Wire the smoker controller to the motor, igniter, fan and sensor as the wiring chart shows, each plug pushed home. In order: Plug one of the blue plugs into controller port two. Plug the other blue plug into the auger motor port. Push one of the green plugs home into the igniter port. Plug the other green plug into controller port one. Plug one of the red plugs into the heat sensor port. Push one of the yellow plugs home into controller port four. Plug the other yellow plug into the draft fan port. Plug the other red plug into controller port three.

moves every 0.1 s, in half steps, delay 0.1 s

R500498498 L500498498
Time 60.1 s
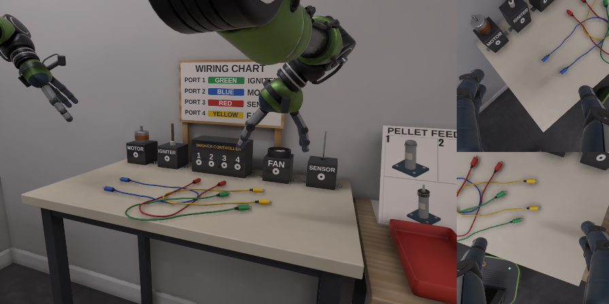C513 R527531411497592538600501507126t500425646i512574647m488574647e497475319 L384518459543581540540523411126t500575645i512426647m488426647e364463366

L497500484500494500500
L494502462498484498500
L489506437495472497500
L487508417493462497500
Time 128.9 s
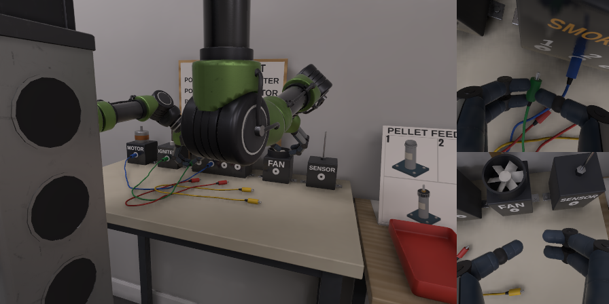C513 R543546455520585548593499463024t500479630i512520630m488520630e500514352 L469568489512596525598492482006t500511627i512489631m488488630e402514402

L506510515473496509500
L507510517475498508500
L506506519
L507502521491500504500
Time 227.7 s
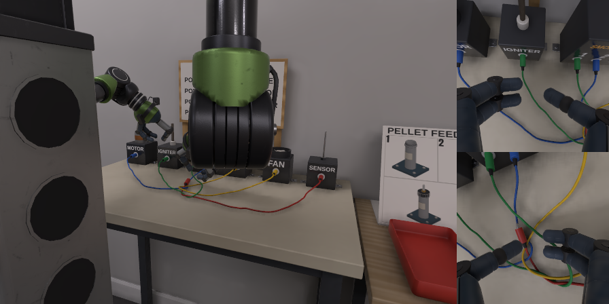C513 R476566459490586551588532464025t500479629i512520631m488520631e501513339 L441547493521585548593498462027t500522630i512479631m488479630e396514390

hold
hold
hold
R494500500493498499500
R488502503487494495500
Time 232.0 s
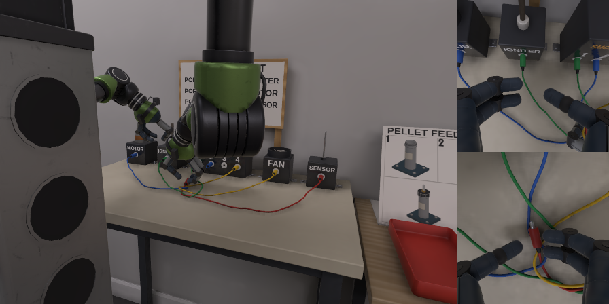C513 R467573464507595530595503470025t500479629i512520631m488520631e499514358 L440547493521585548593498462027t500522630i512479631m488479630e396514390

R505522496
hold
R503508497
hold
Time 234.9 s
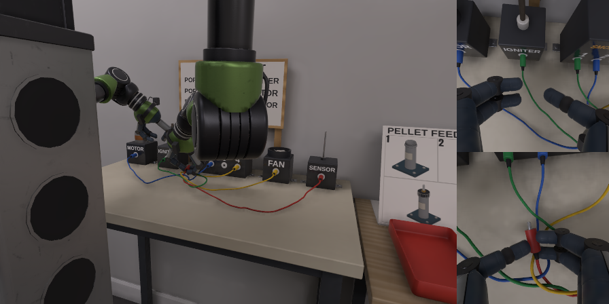C513 R469566465508592538595504470005t500489627i512512630m488511630e500514355 L440547493521585548593498462027t500522630i512479631m488479630e396514390

hold
hold
R502496499
R518492508502504499500
R535488516505508496500
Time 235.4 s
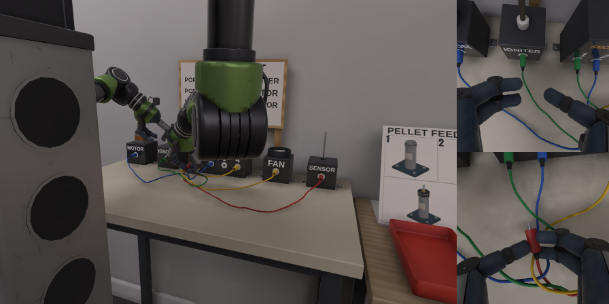C513 R469565466508592538595504470005t500489627i512512630m488511630e500514355 L440547493521585548593498462027t500522630i512479631m488479630e396514390

R547484524507510495500
R552484526506510493500
R555488527506512493500
R555494527506512493500
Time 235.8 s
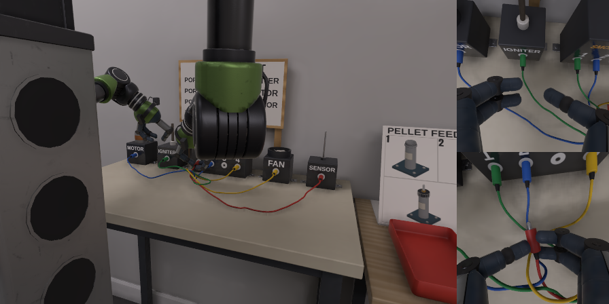C513 R477563470513591540593503465005t500489627i512512630m488511630e500514356 L440547493521585548593498462027t500522630i512479631m488479630e396514390

R556500526508512494500
R555504527508512494500
R554506525508512492500
R549508523506510493500
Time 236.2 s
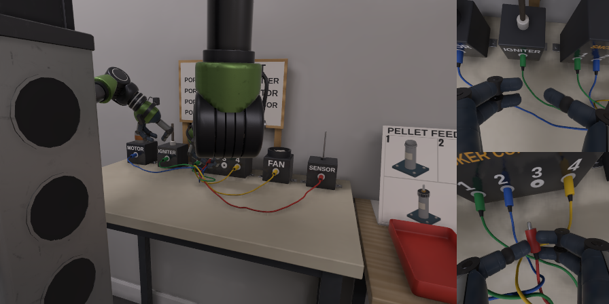C513 R486563475518589543591501458005t500489627i512512630m488511630e500514357 L440547493521585548593498462027t500522630i512479631m488479630e396514390

R535506516505508496500
hold
hold
R502498499
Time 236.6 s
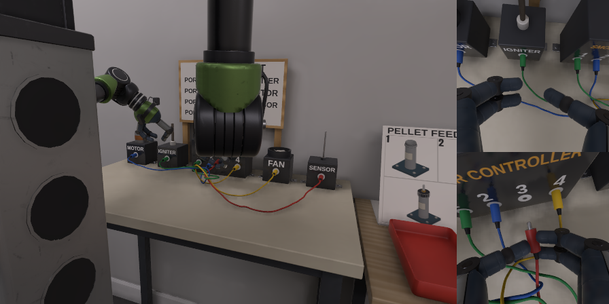C513 R492564477522587544589500454005t500489627i512512630m488511630e500514359 L441547493521585548593498462027t500522630i512479631m488479630e396514390

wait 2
R502502504493500503500
R501506508483500507500
R504508514475502508500
R504512514472502510500
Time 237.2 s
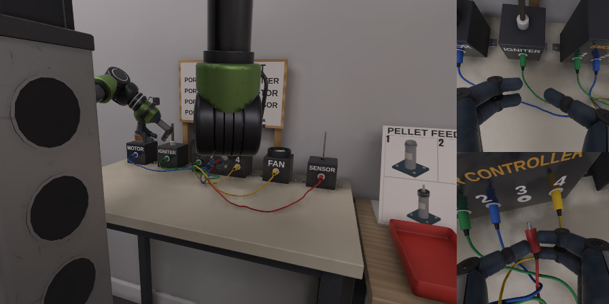C513 R492565478521589541589500454005t500489627i512512630m488511630e500514361 L440547493521585548593498462027t500522630i512479631m488479630e396514390

R506512515472502510500
R506512515472502510500
R506510515472502512500
R504510516472502512500
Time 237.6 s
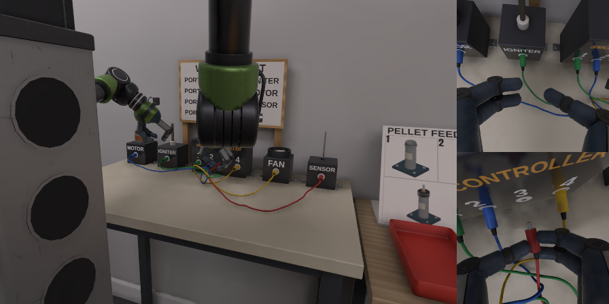C513 R492567480516595526588497453005t500489627i512512630m488511630e500512371 L440547493521585548593498462027t500522630i512479631m488479630e396514390

R507510517472502512500
R508510518475502508500
R508506518483500507500
R506502519491500504500
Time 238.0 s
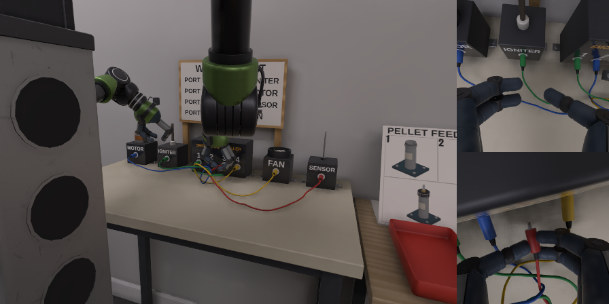C513 R493569483511599510588495453005t500489627i512512630m488511630e501510383 L440547493521585548593498462027t500522630i512479631m488479630e396514390

R508500520
R508498520
R508496520
R508496520
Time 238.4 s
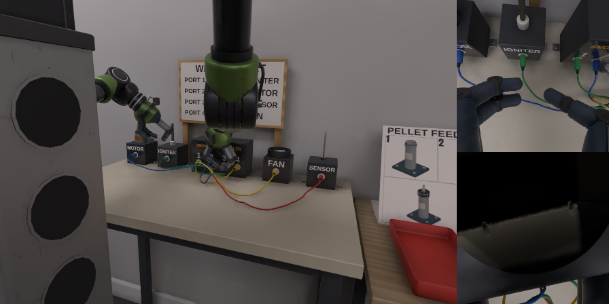C513 R494570487509599506588495453005t500489627i512512630m488511630e502507389 L440547493521585548593498462027t500522630i512479631m488479630e396514390

R510496524
R512496530
R510496530
hold
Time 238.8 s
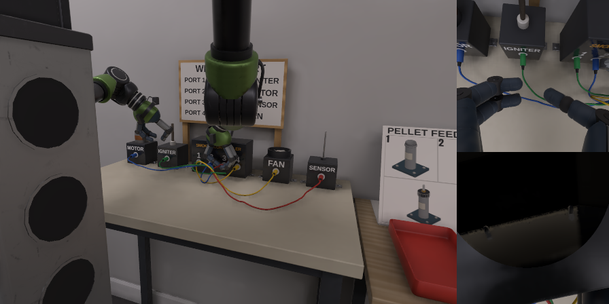C513 R495570487509599505588495453005t500490627i512512630m488511630e502506391 L440546493521585548593498462027t500522630i512479631m488479630e396514390

R508500518 L502502506500500500500
R505500511
R503502507
R502502504
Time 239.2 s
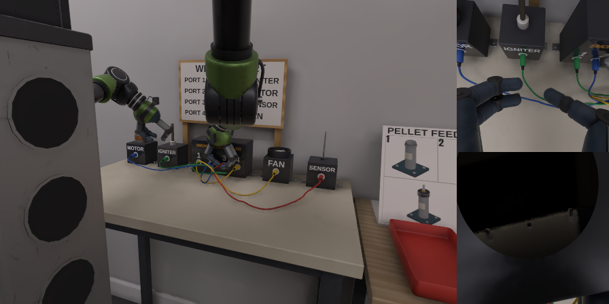C513 R495570488509599506588495453005t500490627i512512630m488511630e502506391 L440546493521585548593498462027t500522630i512479631m488479630e397514390

hold
hold
R502500506
hold
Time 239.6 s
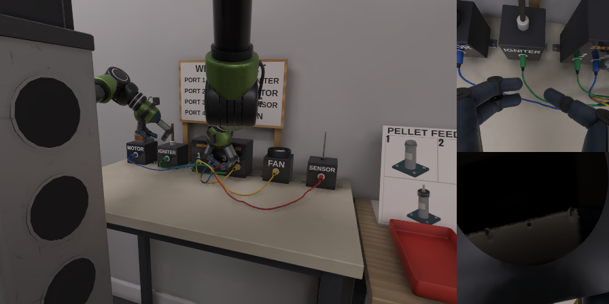C513 R495570488509599506588495453005t500490627i512512630m488511630e502507390 L440546494521585548593498462027t500522630i512479631m488479630e397514390

hold
R501504502
R499508498
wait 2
R502504506
